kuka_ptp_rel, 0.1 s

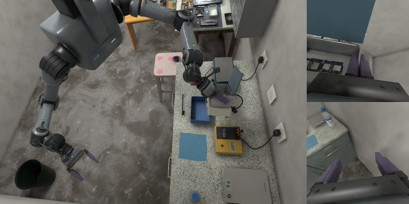R joints -33 20 59 126 -66 -23 -128, 331 -528 215, 78 -5 -63, -4 -100 3, 94. L joints 68 27 -74 85 -32 -63 -33, 727 111 301, 86 8 -51, 41 -71 57, 9. Torso joints 585. Base. Camera 821 -385 1148, -40 31 -86, 80 58 -16

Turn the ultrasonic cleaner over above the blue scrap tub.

L: PTP_REL {A1 -0.02, A2 0.12, A3 -0.88, A4 0.68, A5 1.63, A6 -0.61, A7 0.51}
L: GRIP(0.4)
